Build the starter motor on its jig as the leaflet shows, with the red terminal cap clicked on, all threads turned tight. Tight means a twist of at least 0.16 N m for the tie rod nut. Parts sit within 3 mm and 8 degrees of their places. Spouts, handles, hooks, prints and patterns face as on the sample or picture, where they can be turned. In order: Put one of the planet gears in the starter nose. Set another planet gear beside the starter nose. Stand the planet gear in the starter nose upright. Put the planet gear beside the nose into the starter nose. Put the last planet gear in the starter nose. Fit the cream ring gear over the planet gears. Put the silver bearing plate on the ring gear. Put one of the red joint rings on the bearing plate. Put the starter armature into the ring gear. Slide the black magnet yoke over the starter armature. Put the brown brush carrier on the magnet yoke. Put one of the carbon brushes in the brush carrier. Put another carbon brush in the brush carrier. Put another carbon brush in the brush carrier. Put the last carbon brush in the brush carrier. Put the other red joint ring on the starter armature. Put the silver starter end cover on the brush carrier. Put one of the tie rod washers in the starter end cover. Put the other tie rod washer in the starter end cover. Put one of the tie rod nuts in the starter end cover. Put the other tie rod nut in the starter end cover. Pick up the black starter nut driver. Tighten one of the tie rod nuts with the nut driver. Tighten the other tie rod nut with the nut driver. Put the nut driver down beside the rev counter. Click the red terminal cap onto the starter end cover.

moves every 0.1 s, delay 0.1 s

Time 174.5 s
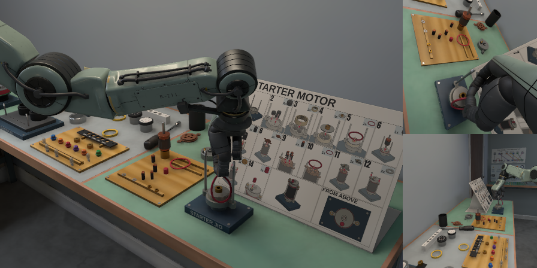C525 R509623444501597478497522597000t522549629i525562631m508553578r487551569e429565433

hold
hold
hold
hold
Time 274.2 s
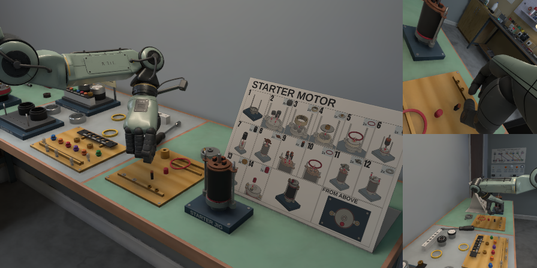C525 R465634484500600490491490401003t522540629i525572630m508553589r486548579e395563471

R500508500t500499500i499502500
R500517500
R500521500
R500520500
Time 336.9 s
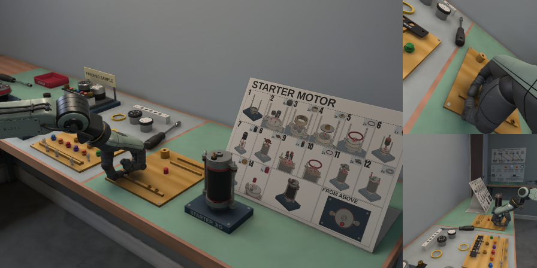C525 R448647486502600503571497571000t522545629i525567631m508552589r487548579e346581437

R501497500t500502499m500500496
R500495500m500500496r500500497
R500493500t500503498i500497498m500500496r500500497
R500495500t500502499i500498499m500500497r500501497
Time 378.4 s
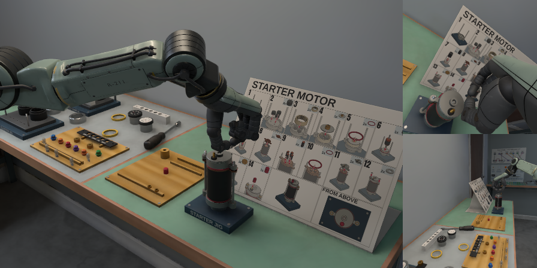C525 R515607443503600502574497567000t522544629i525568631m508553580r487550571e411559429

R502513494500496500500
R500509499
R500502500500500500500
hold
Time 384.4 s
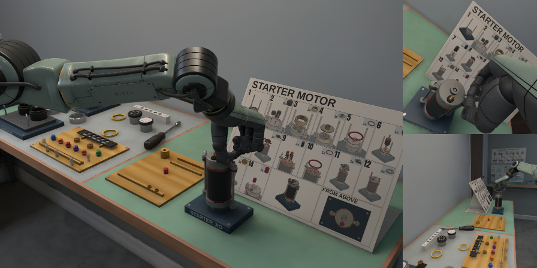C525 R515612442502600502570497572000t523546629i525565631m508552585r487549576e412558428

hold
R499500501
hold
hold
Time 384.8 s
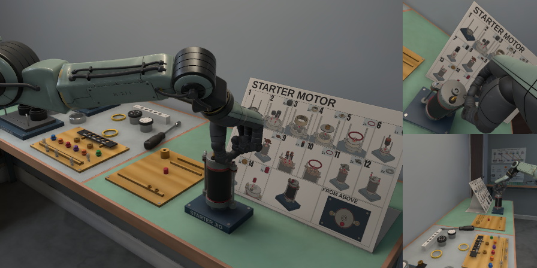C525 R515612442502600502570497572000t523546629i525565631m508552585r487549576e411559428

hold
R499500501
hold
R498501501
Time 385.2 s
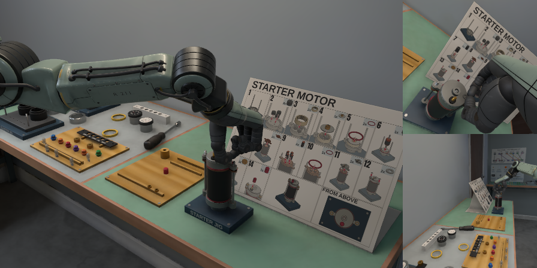C525 R515612442502600502570497572000t523546629i525565631m508552585r487549576e411559428

hold
R499500501
hold
hold
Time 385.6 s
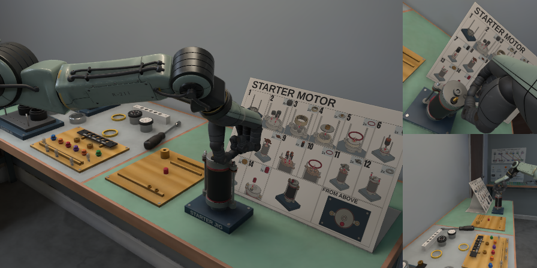C525 R514612443502600502570497572000t523546629i525565631m508552585r487549576e411559428

hold
Rm500500501
Rt499497500i499504500m500500502r500499502
Rt499494500i499508500m500500503r500499503
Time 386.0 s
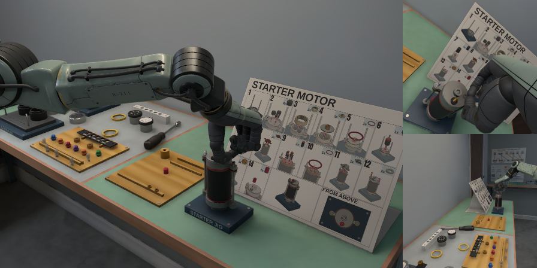C525 R514612443502600502570497572000t523546629i525565631m508552586r487549576e411559428

Rt500493500i499508500
Rm500500502r500500502
Rt500498500
hold
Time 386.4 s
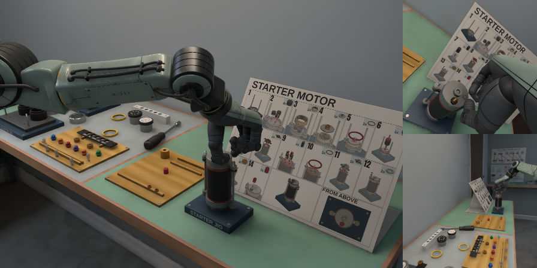C525 R514612443502600502570497572004t522540629i524573631m508552589r487548579e411559428

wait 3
R499500501
R497499502
R496499503
R497500504
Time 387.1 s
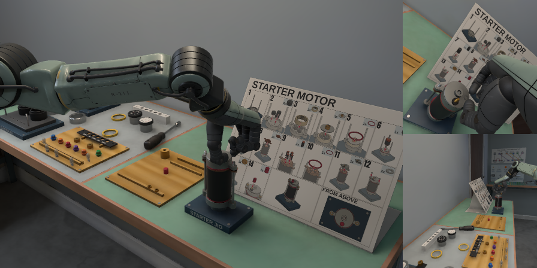C525 R514612443502600502570497572005t522539629i524573631m508552589r487548580e410560429

R498502503500499500500
R499503501
hold
R500502499
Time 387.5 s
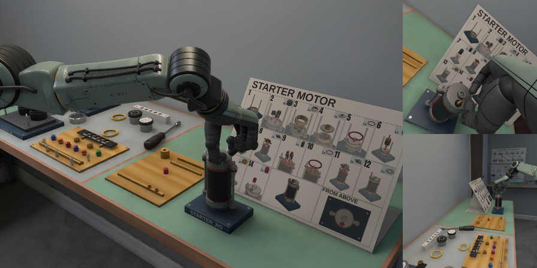C525 R513612444502600502569497572005t522539628i524573630m508552589r487548580e409560429

hold
hold
hold
hold
hold
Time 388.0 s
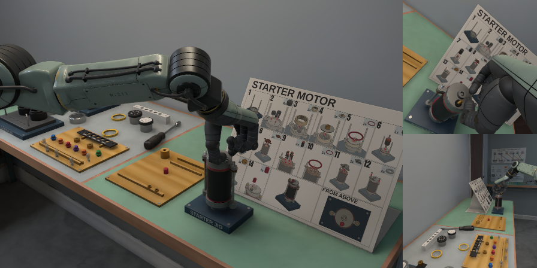C525 R513612444502600503569497572005t522539628i524573630m508552589r487548580e409560429

Ri500501501
hold
hold
Rt500500501
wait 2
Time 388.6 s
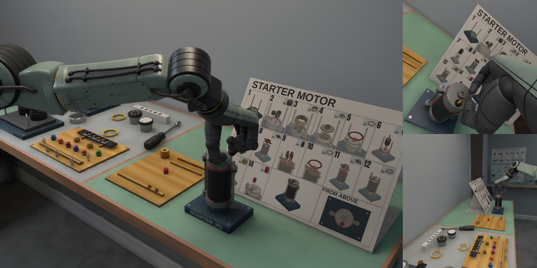C525 R513612444502600503569496572004t522540629i524573631m508552589r487548580e409560429

hold
Rt500499501
Ri499501500
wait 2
Rt501498501
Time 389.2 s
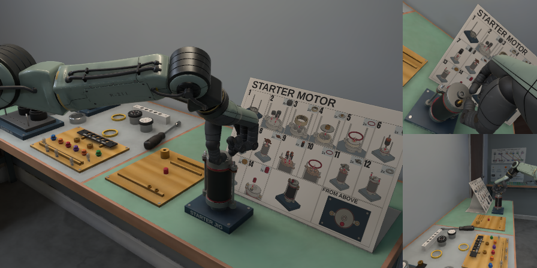C525 R513612444502600502569497572005t522540629i524574630m508552589r487548580e409560429

hold
hold
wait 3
Ri499500501
hold
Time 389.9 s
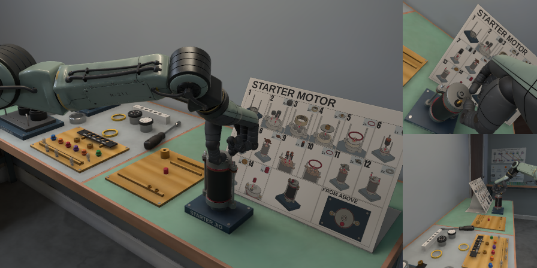C525 R513612444502600502569497572005t523539629i524574630m508552589r487548580e409560429

hold
Rt500499500
hold
hold
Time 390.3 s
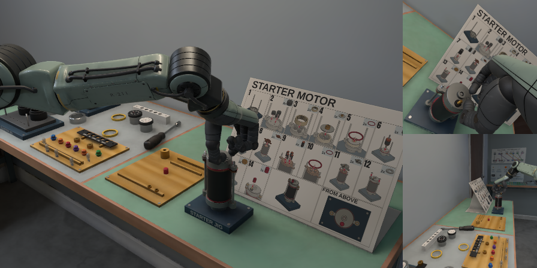C525 R513612444502600503569496572005t523539629i524574631m508552589r487548580e409560429

Rt499499500
R499502500
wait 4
Rt500500501i499500500
hold
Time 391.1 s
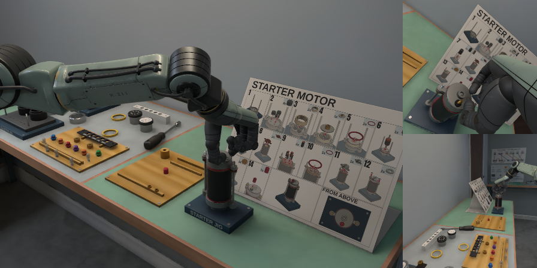C525 R513612444502600503569496572006t522538629i524574631m508552589r487548580e409560429

Rt500501500
hold
hold
hold
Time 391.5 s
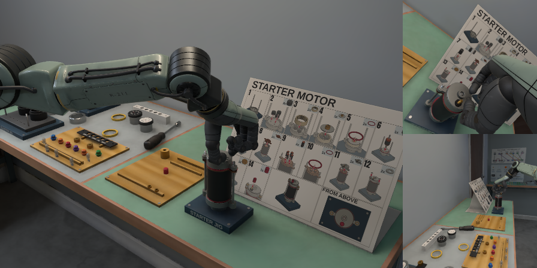C525 R513612444502600503569496572005t522539629i524574631m508552589r487548580e409560429

Ri500500499
hold
Rt501500500
Ri500500501
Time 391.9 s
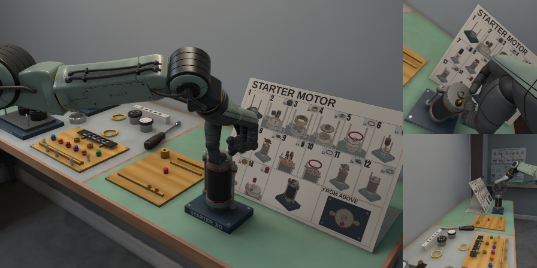C525 R513612444502600502569497572005t522539628i524574630m508552589r487548580e409560429

Rt500502501i500498501
R500502500t500504501i500496501
Rt500504500i500495500
Rt500504500
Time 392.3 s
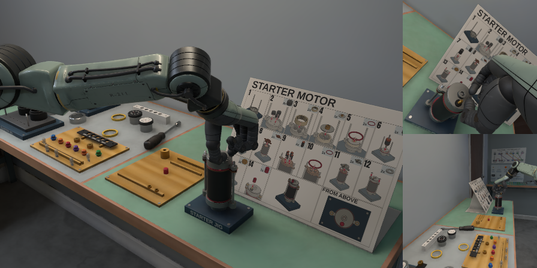C525 R513612444502600502569497572000t522542629i524571631m508552589r487548580e409560429

Rt500500499r500500499
Rt501502499i501497499m500500497r500500497
Rm500500496r500500496
Rt500502499m500500496r500500496
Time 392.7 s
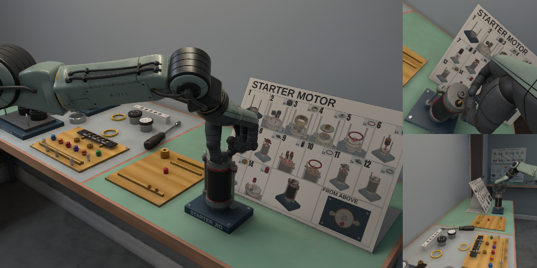C525 R513612444502600503569497572000t522544628i525568630m508552587r487548578e409560429

Rt500503499m500500496r500500496
Ri500498499m500500496r500500497
Rm500500496r500500497
Rm500500496r500501497
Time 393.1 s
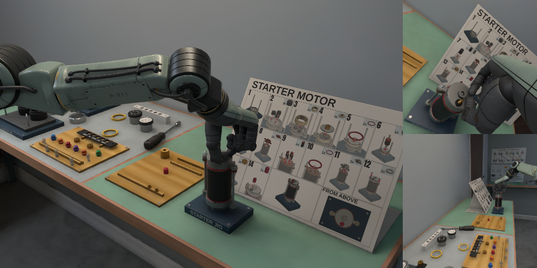C525 R513612444502600503569497572000t522544628i525568630m508552582r487548573e409560429

hold
Rm500501498r500501498
hold
Rm500501499r499502499
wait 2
R500500500
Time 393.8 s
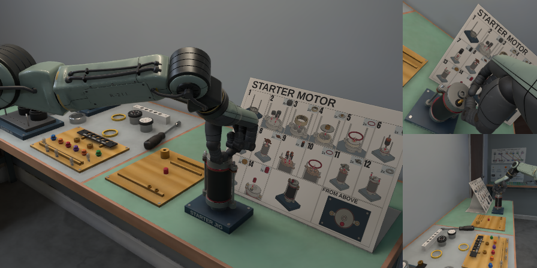C525 R513612444502600503569497572000t522544628i525568630m508554578r486551569e409560429

R500499500
R500499500
R500498500
hold
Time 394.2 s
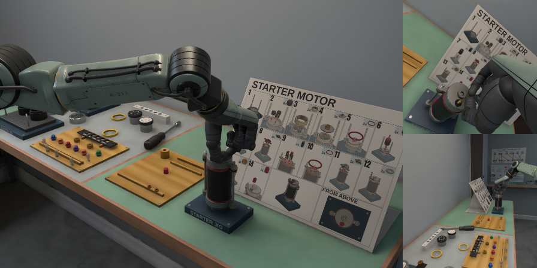C525 R513612444502600502569497572000t522544628i525568630m508554578r486551569e409560429

hold
Rt500501500i500499500m500500501r501499501
Rm500499503r501499502
Rr500499502
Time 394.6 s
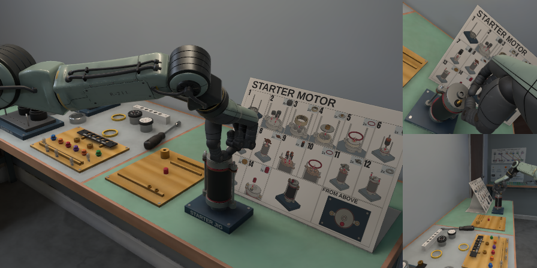C525 R513612444502600502569497572000t522544628i525568630m508554578r486551570e409560429

Rr500499502
Rt500502499i500498499m500500501
Rm500500501
hold
Rm500500501
hold
Rr500500501
hold
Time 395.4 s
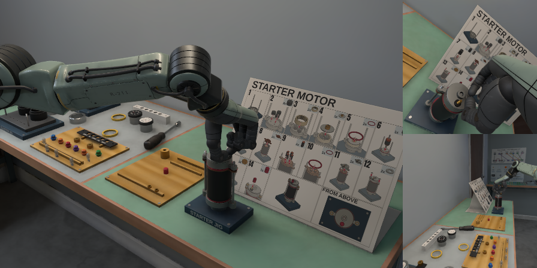C525 R513612444502600502569497572000t522545628i525568630m508552582r487549573e409560429

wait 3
R502500498
R504500495
R505500494
R505501495
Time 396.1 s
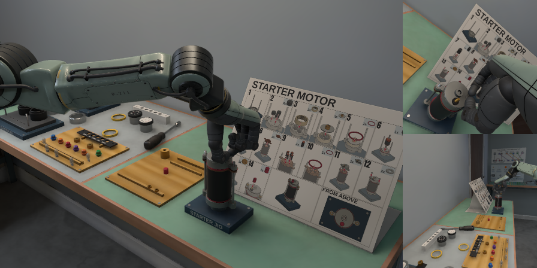C525 R514612443502600502569497572000t522545628i525568630m508552582r487550573e410559429

R505501496
R504500496
R504500496
R504500497
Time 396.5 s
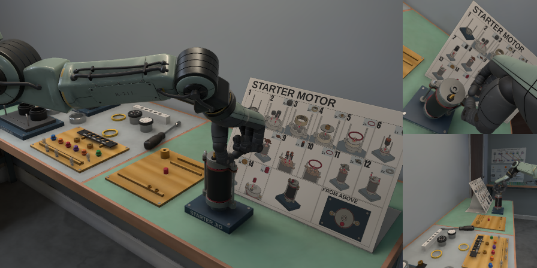C525 R516612441502600502569497572000t522545628i525568630m508552582r487550573e413557427

R502500498
hold
R500500500
hold
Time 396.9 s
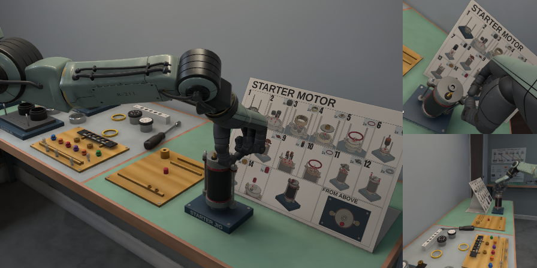C525 R517612440502600502569497572000t522545628i525568630m508552582r487550573e413557427

hold
R500501500
hold
R499502500
hold
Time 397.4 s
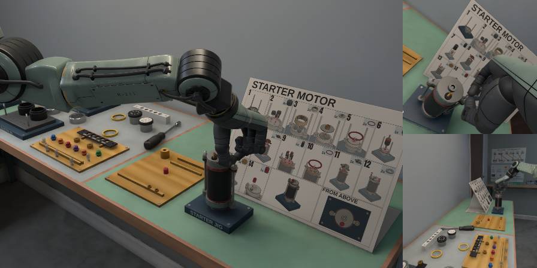C525 R517612440502600502569497572000t522545628i525568630m508552582r487550573e413557427

hold
hold
R500501499
R500502499
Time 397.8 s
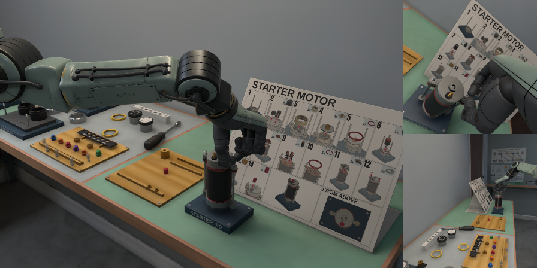C525 R517613440502600502569497572000t522545628i525568630m508552582r487550573e413557427

Rt500501500
Rt500499501i500501501m500500508r500499506
hold
Rr500499505
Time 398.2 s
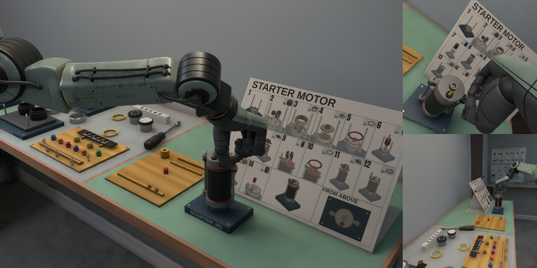C525 R517613440502600503569497572000t522546628i525566630m508552584r487549575e413557427

R500499500r500500502
R500496500
R500494500
R500496500
